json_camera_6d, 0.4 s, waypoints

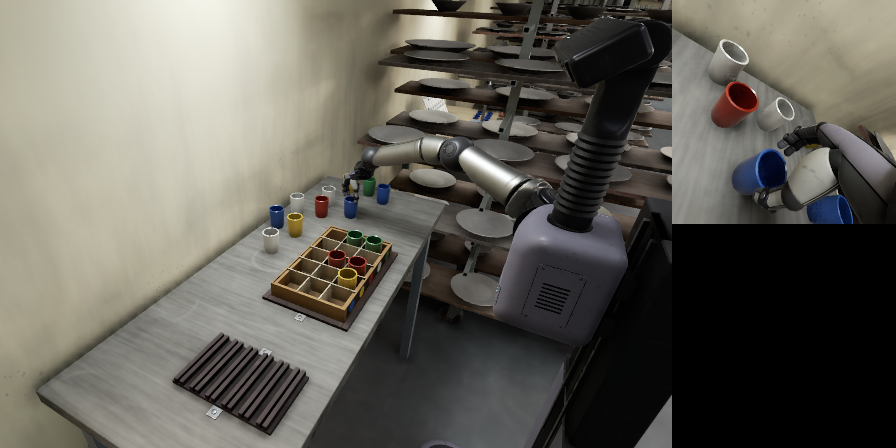R 53 -96 1393, -3 86 50, -43 -47 77, 54, tips 13 6 104, 20 72 105, 5 73 106, -8 34 55. Base. Camera 696, 4 -86 -50
{"arm": {"position": [0.053, -0.096, 1.393], "rotation": [-0.901, 0.191, -0.391, -0.433, -0.466, 0.771], "gripper": 0.054, "thumb": [0.013, 0.006, 0.104], "index": [0.020, 0.072, 0.105], "middle": [0.005, 0.073, 0.106], "ring": [-0.008, 0.034, 0.055]}, "base": [0.000, 0.000, 0.000]}

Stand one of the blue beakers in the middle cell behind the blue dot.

{"arm": {"position": [0.052, -0.081, 1.403], "rotation": [-0.901, 0.191, -0.391, -0.433, -0.467, 0.771], "gripper": 0.040, "thumb": [0.013, 0.012, 0.104], "index": [0.020, 0.064, 0.105], "middle": [0.005, 0.065, 0.106], "ring": [-0.008, 0.034, 0.055]}, "base": [0.000, 0.000, 0.000]}
